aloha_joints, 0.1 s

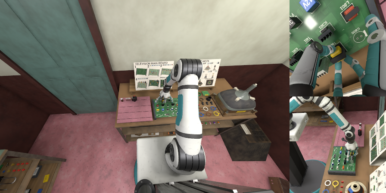R joints 7 49 98 0 33 -5, 600 -65 67, 0 0 -100, 100 -3 0, 28, tips 0 -21 146, 89 -29 145, 13 19 145, -12 19 146, -90 -29 145. Torso joints 670. Base. Camera 18 181 909, 61 -5 -79, -8 -100 0
[0.122, 0.857, 1.716, 0.002, 0.568, -0.095, 0.18, 0.000, -0.021, 0.146, 0.089, -0.029, 0.145, 0.013, 0.019, 0.145, -0.012, 0.019, 0.146, -0.090, -0.029, 0.145, 0.670, 0.000, 0.000, 0.000]

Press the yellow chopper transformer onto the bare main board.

[0.121, 0.853, 1.719, 0.002, 0.569, -0.095, 0.09, 0.000, -0.022, 0.146, 0.090, -0.029, 0.145, 0.013, 0.018, 0.145, -0.012, 0.018, 0.146, -0.090, -0.029, 0.145, 0.671, 0.000, 0.000, 0.000]
